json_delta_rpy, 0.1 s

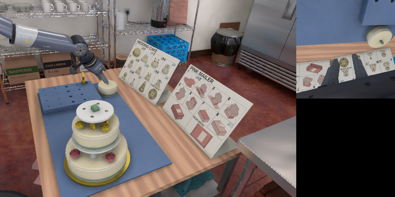R 703 96 992, 50 17 -85, -32 95 0, 31. Base. Camera 410 -829 1502, 44 72 -53, 88 -47 9

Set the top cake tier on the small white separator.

{"arm": {"position": {"x": 9.3, "y": 21.4, "z": -8.8}, "rotation": {"roll": 0.2, "pitch": -1.0, "yaw": 0.4}}}
